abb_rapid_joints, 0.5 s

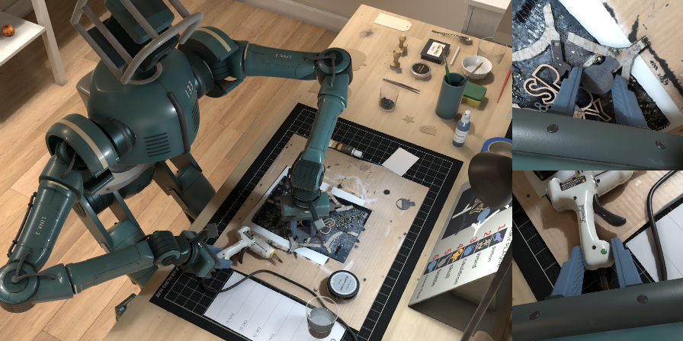R joints 67 66 -86 133 -101 42 -11, 354 -102 30, 18 65 -74, 97 -26 1, 32. L joints 98 26 -108 98 -84 76 23, 454 87 30, 0 1 -100, -72 -69 -1, 36. Torso joints 260. Base. Camera 999 -739 1345, -43 51 -74, 77 64 0
T_ROB_R: MoveAbsJ [67.0,66.1,-85.7,132.7,-101.0,42.0,-11.5], vmax, fine, tool0;
T_ROB_R: g_MoveTo 31.9;
T_ROB_L: MoveAbsJ [98.5,26.4,-107.6,97.8,-84.4,76.2,23.3], vmax, fine, tool0;
T_ROB_L: g_MoveTo 36.3;
Set_torso [259.9];
Set_base [0.0,0.0,0.0];

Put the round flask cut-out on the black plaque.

T_ROB_R: MoveAbsJ [66.5,66.2,-85.9,132.5,-101.4,41.4,-11.7], vmax, fine, tool0;
T_ROB_R: g_MoveTo 0.0;
T_ROB_L: MoveAbsJ [98.2,26.2,-107.7,97.6,-84.6,75.9,23.5], vmax, fine, tool0;
T_ROB_L: g_MoveTo 31.5;
Set_base [-0.2,0.1,0.0];
